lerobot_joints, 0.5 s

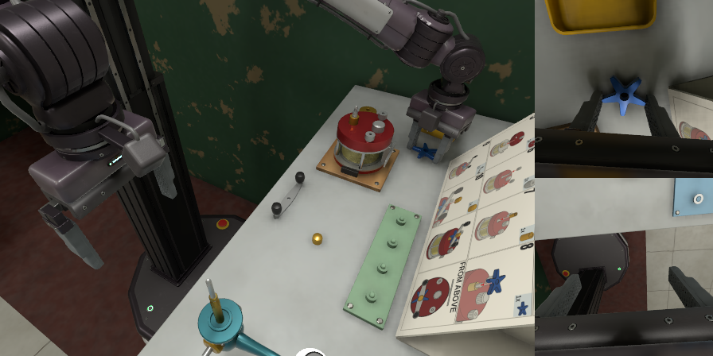R joints -49 -8 9 133 -14 -83 2, 209 -243 177, 0 0 -100, 0 -100 0, 110. L joints 12 0 9 58 4 -70 58, 481 282 16, 0 0 -100, 94 -34 0, 53. Torso joints 915. Base. Camera 485 -369 489, -39 60 -70, 86 51 -3
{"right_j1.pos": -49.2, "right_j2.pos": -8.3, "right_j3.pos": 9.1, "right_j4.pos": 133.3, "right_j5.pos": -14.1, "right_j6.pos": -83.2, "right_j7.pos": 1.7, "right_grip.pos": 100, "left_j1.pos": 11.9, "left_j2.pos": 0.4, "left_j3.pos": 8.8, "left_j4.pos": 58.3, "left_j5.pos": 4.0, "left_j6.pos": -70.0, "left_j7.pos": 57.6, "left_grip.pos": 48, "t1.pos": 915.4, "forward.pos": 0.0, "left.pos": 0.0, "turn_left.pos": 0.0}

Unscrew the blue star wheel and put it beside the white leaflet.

{"right_j1.pos": -49.2, "right_j2.pos": -8.3, "right_j3.pos": 9.1, "right_j4.pos": 133.3, "right_j5.pos": -14.1, "right_j6.pos": -83.3, "right_j7.pos": 1.7, "right_grip.pos": 100, "left_j1.pos": 12.3, "left_j2.pos": 0.5, "left_j3.pos": 8.9, "left_j4.pos": 57.4, "left_j5.pos": 3.9, "left_j6.pos": -69.4, "left_j7.pos": 57.7, "left_grip.pos": 62, "t1.pos": 915.3, "forward.pos": 0.0, "left.pos": 0.0, "turn_left.pos": 0.0}
